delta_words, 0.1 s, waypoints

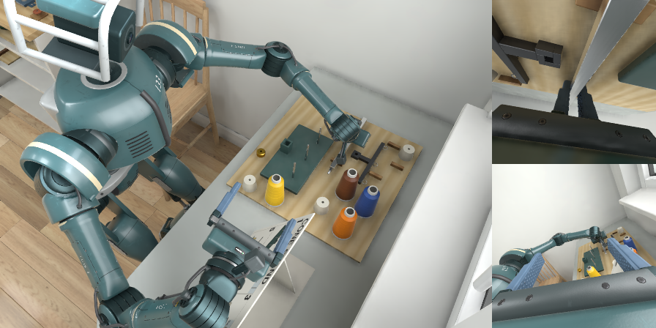R 26 635 358, 45 7 89, 83 34 -45, 110. L 337 981 814, 35 78 51, -83 0 56, 14. Base. Camera 1770, -1 81 58, 100 1 0

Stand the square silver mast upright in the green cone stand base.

R right 0 L left 1 up 9 away 1 tipleft 1 close 13 B500500500
